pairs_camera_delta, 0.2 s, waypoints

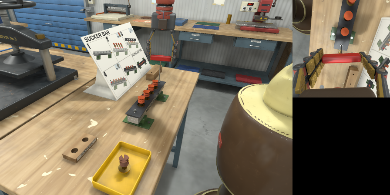R 64 -173 783, -3 85 53, -99 -10 11, 88. Camera 445, 2 -85 -53

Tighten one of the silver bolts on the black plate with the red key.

position x=+0 y=+2 z=+0 rotation rx=+0.3 ry=-13.5 rz=-8.4 grip=-12
